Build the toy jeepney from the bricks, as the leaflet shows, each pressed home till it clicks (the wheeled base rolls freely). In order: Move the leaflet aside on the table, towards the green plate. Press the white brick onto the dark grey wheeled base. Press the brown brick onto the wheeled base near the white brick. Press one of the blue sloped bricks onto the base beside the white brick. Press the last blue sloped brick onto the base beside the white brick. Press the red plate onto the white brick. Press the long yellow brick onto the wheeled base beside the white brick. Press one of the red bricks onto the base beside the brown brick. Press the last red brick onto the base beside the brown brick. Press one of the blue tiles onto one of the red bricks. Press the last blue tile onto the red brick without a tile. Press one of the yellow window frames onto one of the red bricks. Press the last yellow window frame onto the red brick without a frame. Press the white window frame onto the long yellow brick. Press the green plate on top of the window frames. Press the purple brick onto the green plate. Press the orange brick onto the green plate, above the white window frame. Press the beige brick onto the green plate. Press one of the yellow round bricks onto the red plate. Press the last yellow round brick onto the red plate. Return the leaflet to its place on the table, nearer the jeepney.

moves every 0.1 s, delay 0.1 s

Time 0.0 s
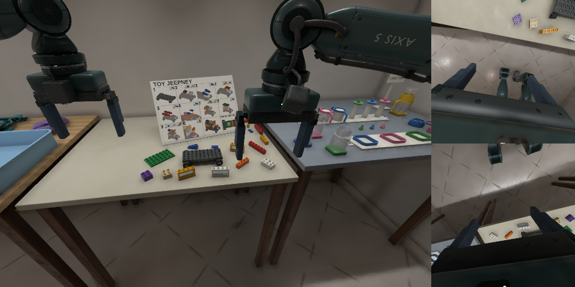C532 R525556318500600499400500491110e595513293 L430551331500600499600500509110e391508269

hold
R500497500 L500497500
R500490500e500491500 L500490500e500491500
R500482500e500482500 L500482500e500482500
R500478500e500477500 L500478500e500477500
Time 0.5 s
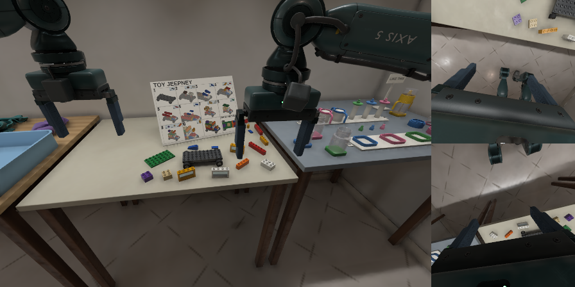C532 R525555318500600499400500491110e595513293 L430550331500600500600500509110e391507269

R500480500e500479500 L500480500e500479500
R500485500e500484500 L500485500e499483500
hold
hold
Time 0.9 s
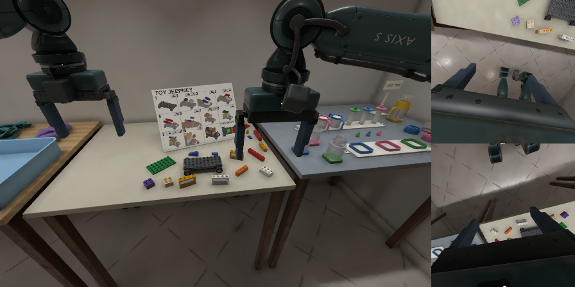C532 R525556318500600499400500491110e595513293 L430551331500600500600500509110e391508269

hold
hold
hold
B501501499
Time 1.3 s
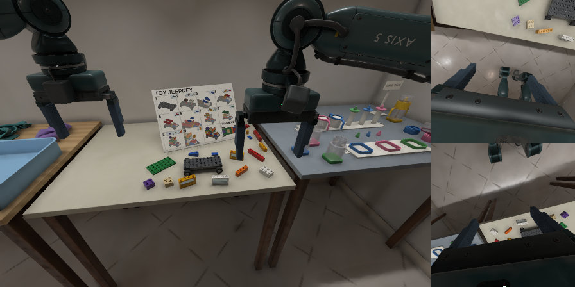C532 R525556318500600499400500491110e595513293 L430551331500600500600500509110e391508269

B503504495
B506508489
B509512484
B512516479
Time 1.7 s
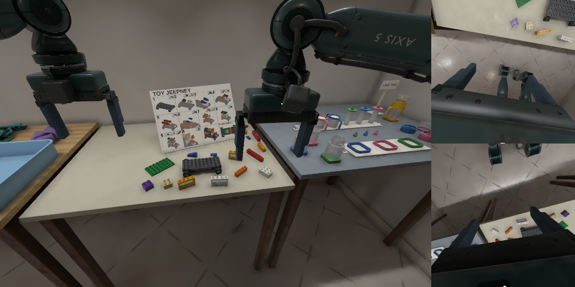C532 R525556318500600499400500491110e595513293 L430551331500600500600500509110e391508269

B515520474
B518523470
B520526466
B522528462
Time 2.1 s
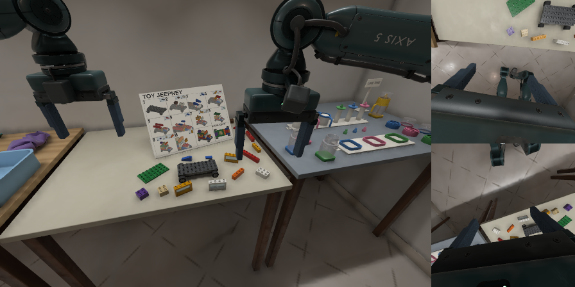C532 R525556318500600499400500491110e595513293 L430551331500600500600500509110e391507269

B525531458
B527533455
B528535453
B529536451
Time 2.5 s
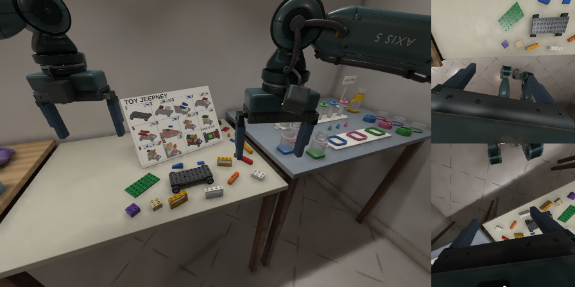C532 R525556318500600499400500491110e595513293 L430551331500600499600500509110e391507269

B530537449
B530537449
B531538449
B531538449
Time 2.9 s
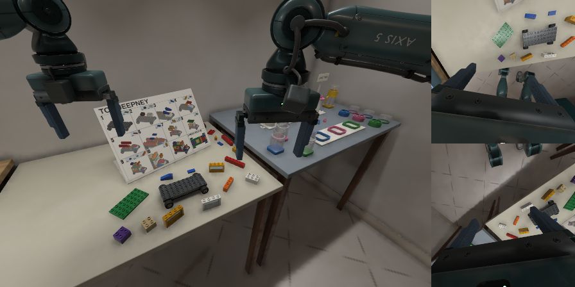C532 R525556318500600499400500491110e596513294 L430551331500600500600500509110e392508266

B530537449
B529536451
B528534453
B526533456
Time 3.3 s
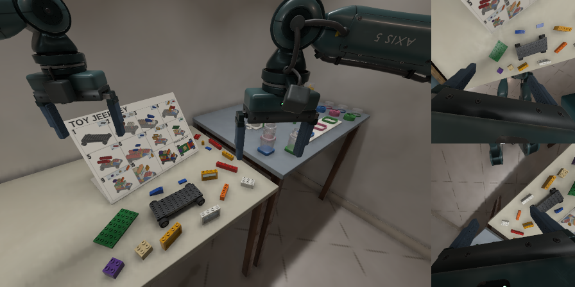C532 R525556318500600499400500491110e595513293 L430551331500600499600500509110e391508269

B524531458
B522528462
B520525466
B518522470
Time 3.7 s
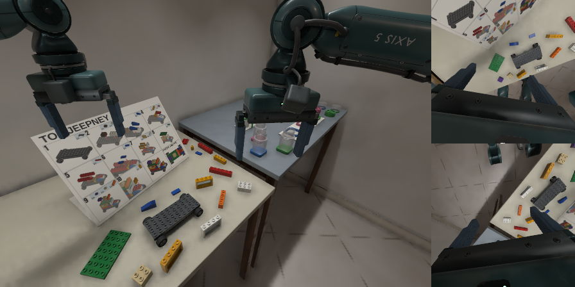C532 R525556318500600499400500491110e595513293 L430551331500600499600500509110e391507269

B515519474
B512516479
B509512485
B506508490
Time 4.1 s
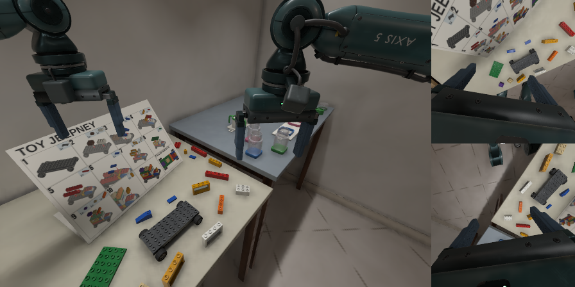C532 R525556318500600499400500491110e595513293 L430551331500600499600500509110e391507269

B502504495
hold
hold
hold
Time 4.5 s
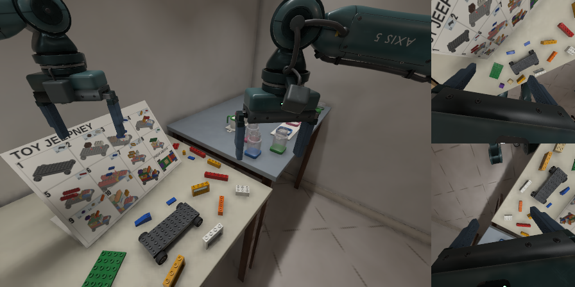C532 R525556318500600499400500491110e595513293 L430551331500600500600500509110e391508269

hold
L484500515507504495460
L468499530514508490460
L460499537518510486460
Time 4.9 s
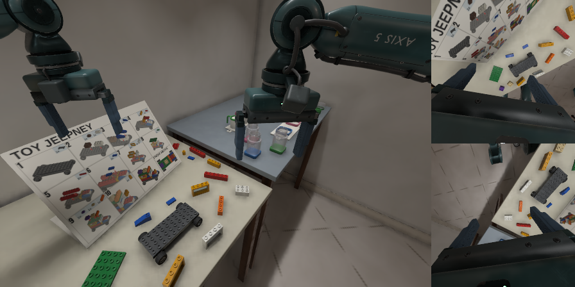C532 R525556318500600499400500491110e595513293 L424551337507599509600493503101e386511267

L462498537519510484460
L464497536519510483460e482523490
L464497535518510482460e488521496
L463497534517511481462e494521505
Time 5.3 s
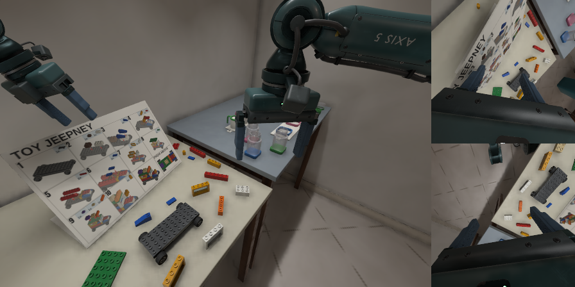C532 R525556318500600499400500491110e595513293 L408550352534589532594470484065e379521264

L464499533515511481500
L469507529513510482500
L475515524511508484500
L485513515507505490500
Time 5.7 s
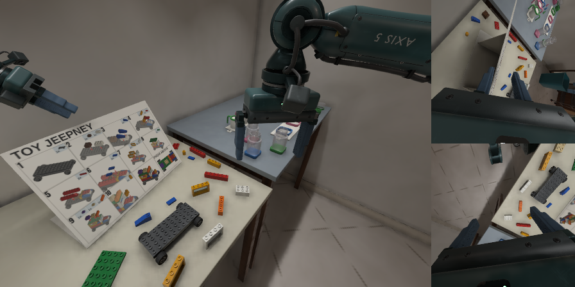C532 R525556318500600499400500491110e595513293 L395553364560569540579451464036e382531272

L494506506
hold
hold
L507503503
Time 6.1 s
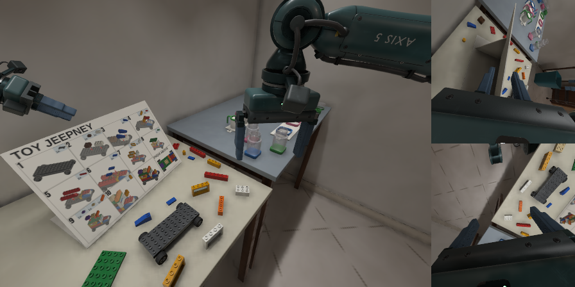C532 R525556318500600499400500491110e595513293 L393554365563566540577450461036e383532274

L516507506
L523516511
L524522514500499500500
L519519512
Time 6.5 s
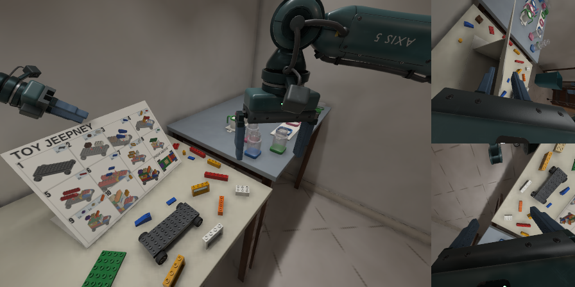C532 R525556318500600499400500491110e595513293 L401560370563566541578450461036e383535275

L510511507
L504503502
hold
L500500500
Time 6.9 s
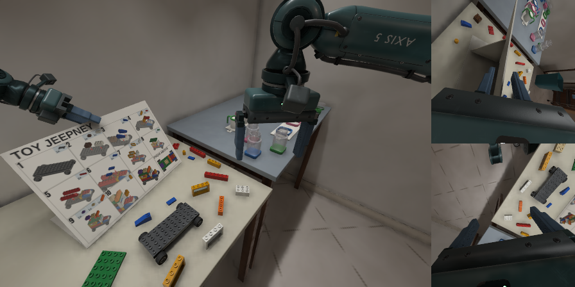C532 R525556318500600499400500491110e595513293 L404563371563566541578450462036e384536276

L500500500500500500496
hold
L500500500500500500496
hold
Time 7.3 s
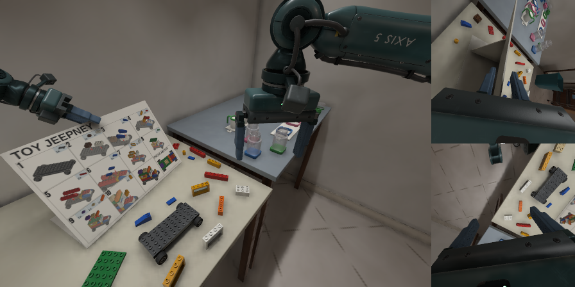C532 R525556318500600499400500491110e595513293 L404563371563566541578450462029e384536276

L500500500500500500496
hold
L500500500500500500496
hold
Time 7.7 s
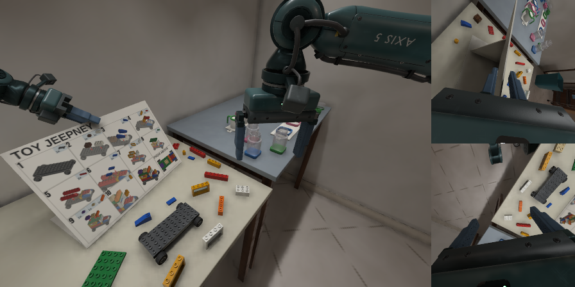C532 R525556318500600499400500491110e595513293 L404563371563566541578450462021e384536276

L500500500500500500496
hold
L500500500500500500496
hold
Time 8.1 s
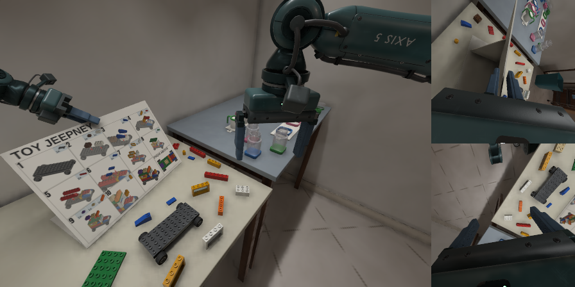C532 R525556318500600499400500491110e595513293 L404563371563566541578450462013e384536276

L500500500500500500497
hold
L500500500500500500497
hold
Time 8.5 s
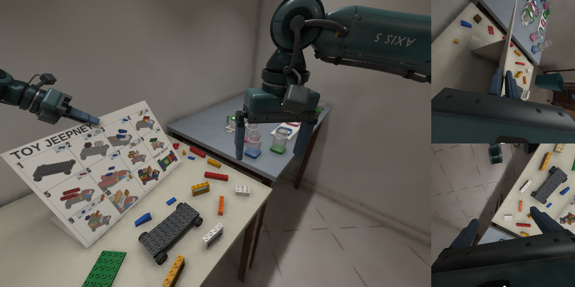C532 R525556318500600499400500491110e595513293 L404563371563566541578450462003e384536276

L500500500500500500497
hold
hold
L500500500500500500505
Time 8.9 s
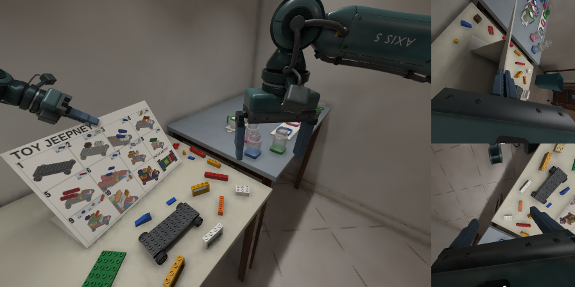C532 R525556318500600499400500491110e595513293 L404563371563566541578450462003e384536276

hold
hold
hold
hold
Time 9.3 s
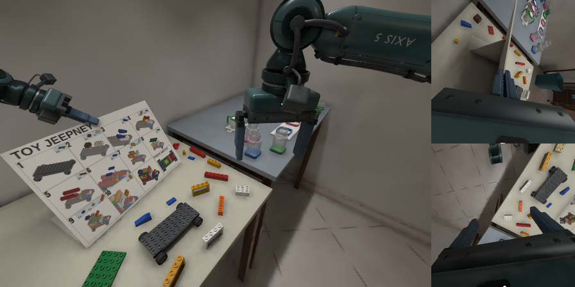C532 R525556318500600499400500491110e595513293 L404563371563566541578450462003e384536276

L500494500
L499488499
L493487492e496491494
L486491484
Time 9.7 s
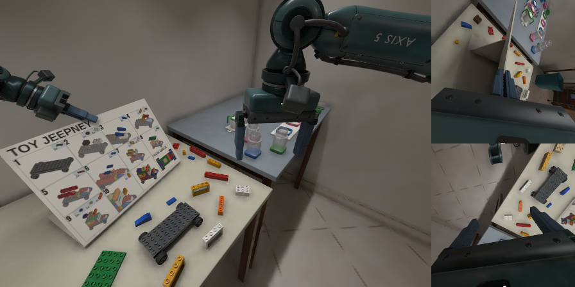C532 R525556318500600499400500491110e595513293 L403560370562567541578451461003e383534275

L481493481
L482494481
L482496480
L481498479
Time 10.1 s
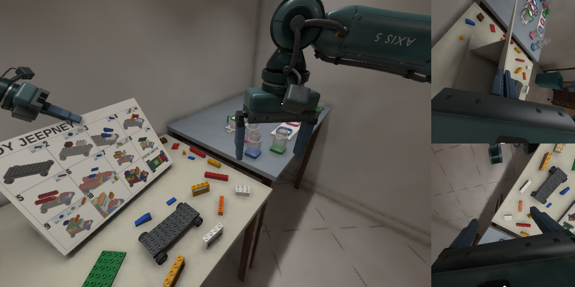C532 R525556318500600499400500491110e595513293 L395558362562567541578451462003e378534268

L480499479
L481499480
L481499479
L480499479
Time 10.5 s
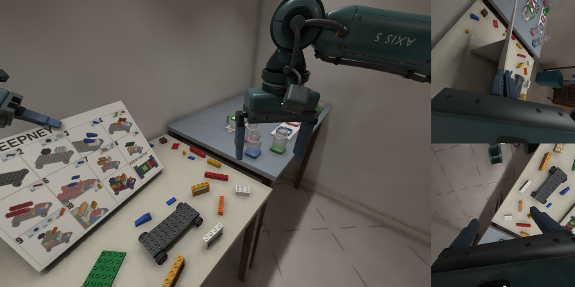C532 R525556318500600499400500491110e595513293 L387558353562567541578451462003e373535260

L480500479
L481501480500501499500
L483504481
L484507483
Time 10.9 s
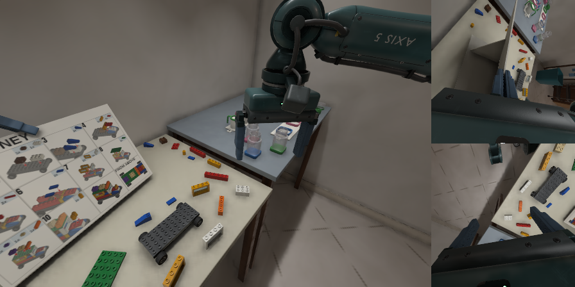C532 R525556318500600499400500491110e595513293 L379559345563566540577450461003e370537254

L485509483
L486509485e496500487
L491507490e497500493
L496504497
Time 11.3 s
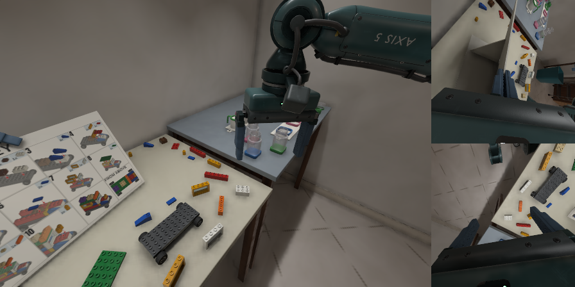C532 R525556318500600499400500491110e595513293 L374563339563566540577450461003e368538249

hold
hold
L501500500
hold
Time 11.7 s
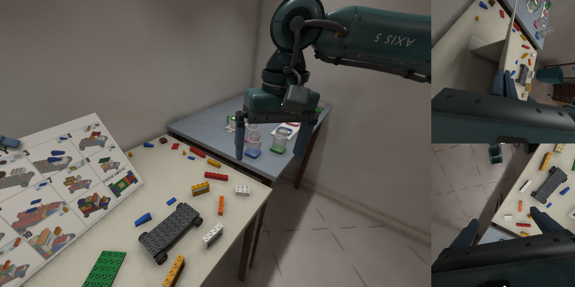C532 R525556318500600499400500491110e595513293 L373563339563566540577450461003e368539249

L501501500500500500523
hold
hold
hold
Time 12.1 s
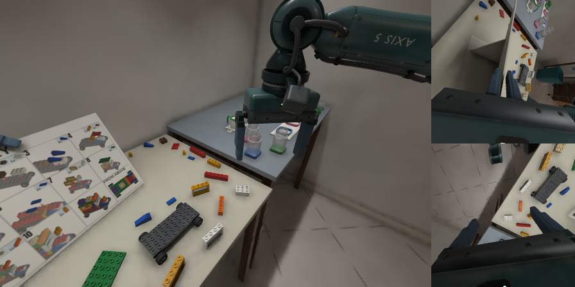C532 R525556318500600499400500491110e595513293 L374563339563566540577450461022e368539249

hold
hold
L498498499
L490490494
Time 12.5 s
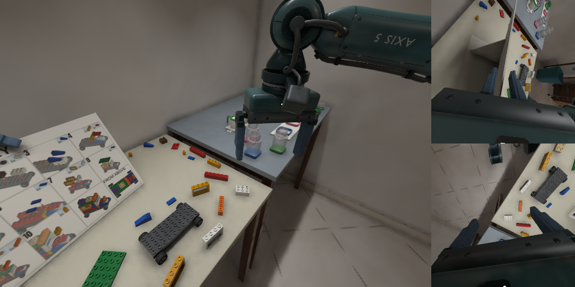C532 R525556318500600499400500491110e595513293 L373563338563566540577450461026e368539249

L482480489
L478475486
L479477486500500501500
L486486491
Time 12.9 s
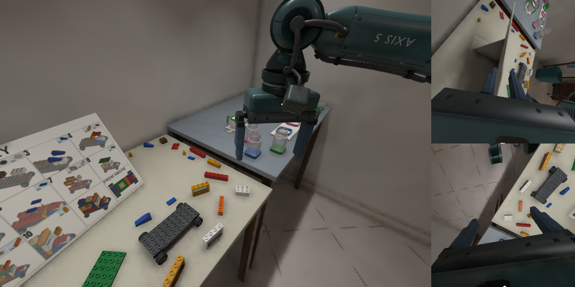C532 R525556318500600499400500491110e595513293 L365554333563566540577450461026e369536249

hold
hold
hold
R499519513500502500460
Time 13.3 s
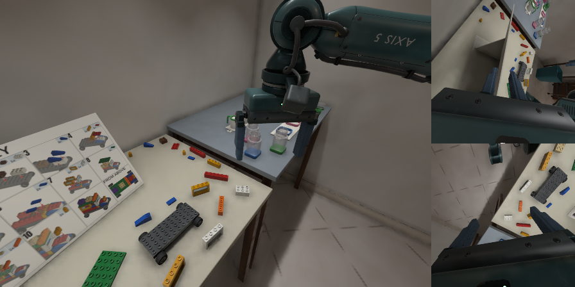C532 R525556318500600499400500491110e595513293 L364553332563566540577450461026e369536250

R499538526500504500460
R499547532500504500460
R499546532501505500467
R498545531501505500500e490519513
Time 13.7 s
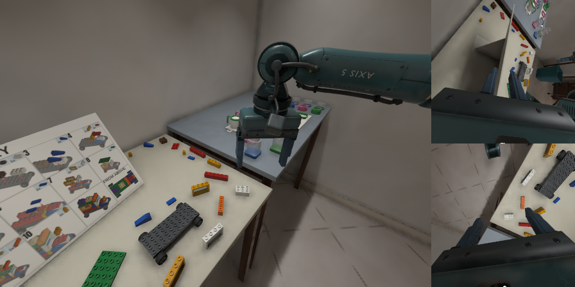C532 R525576332500600499400500499077e593522299 L364553332563566540578450461026e369536250

R498545532500505500500e489517512
R498545532500505500500
R499545531501505500500
R499546531501505500500
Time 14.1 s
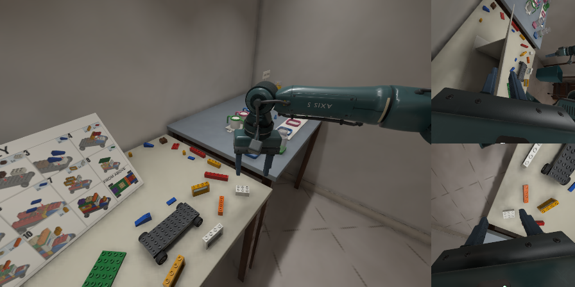C532 R524593343500600499400500505067e588530304 L364553332563566540578450461026e369536250

R499545532501505500500
R499545532501505500500
R498542529501504500500
R498526518
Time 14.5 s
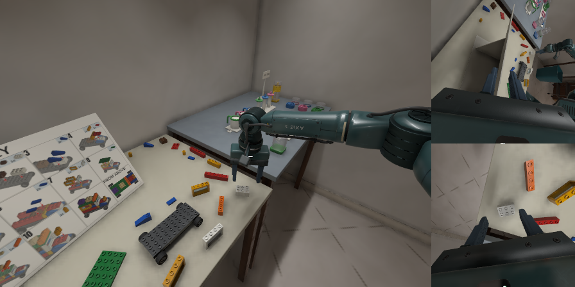C532 R523612356500600499401500512067e580541309 L364553332563566540578450461026e369536250

R499509507
hold
R500499500
hold
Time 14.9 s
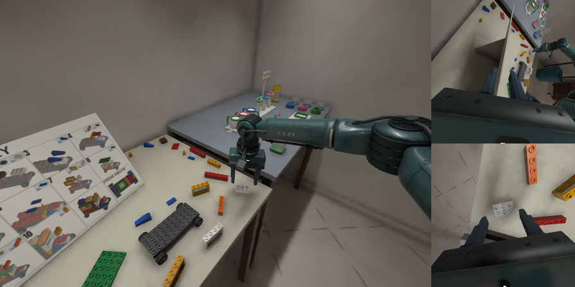C532 R523614358500600500401500512067e578543309 L364553332563566540577450461026e369536250

hold
hold
R500499500
hold
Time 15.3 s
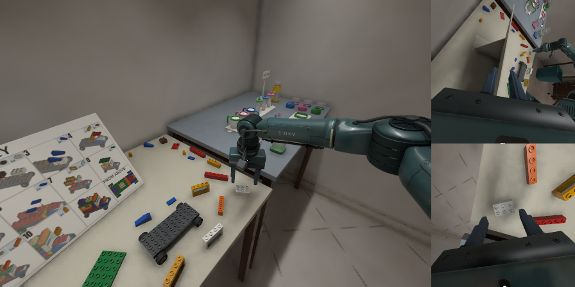C532 R523614358500600500401500512067e578542309 L364553332563566540577450461026e369536250

hold
hold
R498508497
R496517495500501500500
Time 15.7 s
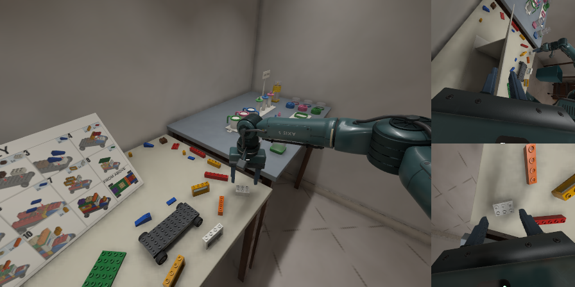C532 R523615357500600500401500512067e578543309 L364553332563566540577450461026e369536250

R497524496
R499523499
R501516500
R500508500
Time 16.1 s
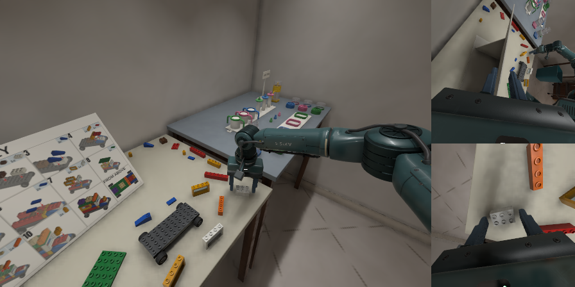C532 R522624356500600500401500513067e577547310 L364553332563566540577450461026e369536250

hold
hold
R500500501500500500460
R500500501500500500460
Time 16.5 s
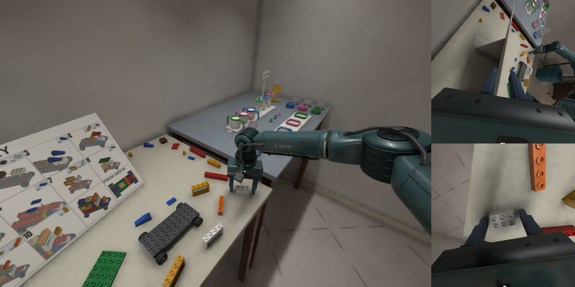C532 R522625356500600500401500513067e577548310 L364553332563566540577450461026e369536250

R500500500500500500460
R500500499500500500460
R501500500500500500460
R501500500500500500490
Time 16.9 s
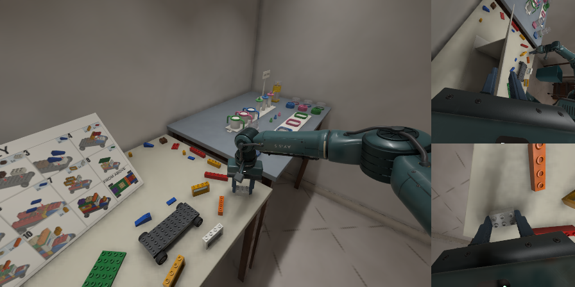C532 R522625356500600500401500513047e577548310 L364553332563566540577450461026e369536250

R500500500500500500490
R500500500500500500490
hold
R500500500
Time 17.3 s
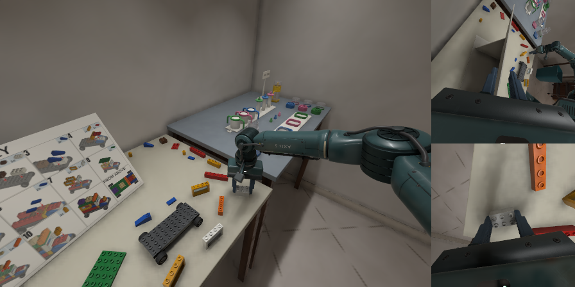C532 R522625356500600500401500513047e577548310 L364553332563566540577450461026e369536250

hold
hold
hold
hold
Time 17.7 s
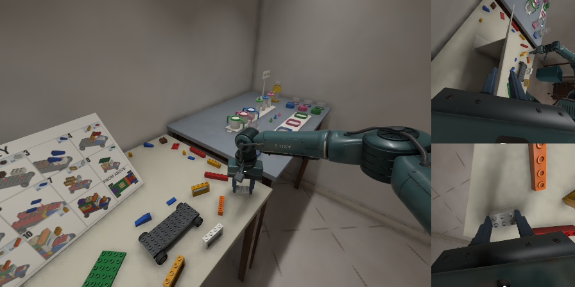C532 R522625356500600500401500513047e577548310 L364553332563566540577450461026e369536250

hold
hold
hold
R488488492500494500500e496489501 Le500499500
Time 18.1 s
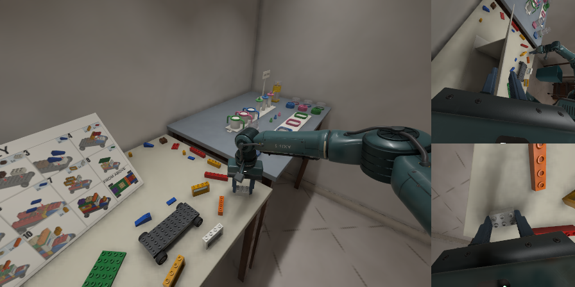C532 R522625356500600500401500513047e577548310 L364553332563566540577450461026e369536250

R475476482500488500500
R465476475500484499500
R461484472500482499500
R459489471500482500500
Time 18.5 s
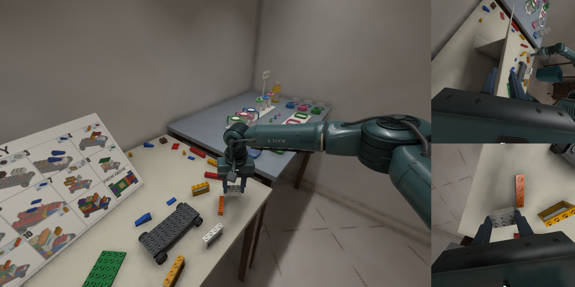C532 R509616347501600500400501492047e572542311 L364553332563566540577450461026e369535250

R458489470500482500500
R458490470500482500500
R458490470500482500500
R458491470499482500500
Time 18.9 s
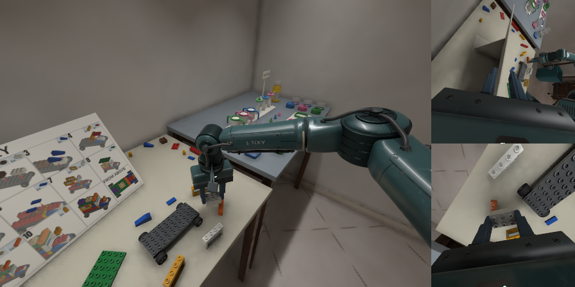C532 R492611334500600501406501466047e562540312 L364553332563566540577450461026e369535249

R458491470499482500500
R458491470500483500500
R458492470500483500500
R458493470500482500500e462496495
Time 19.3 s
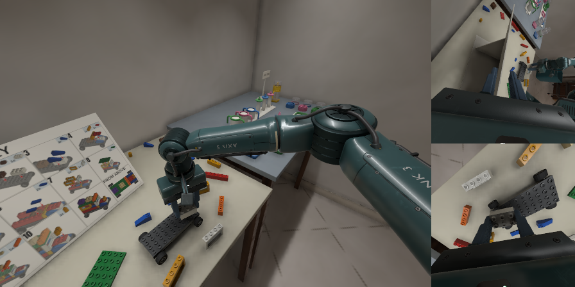C532 R474608321501600501418501443047e547539312 L364553332563566540578450461026e369535250

R458495470500482501500e462496493
R462503473500484501500
R468512477500486500500
R482511487500492500500
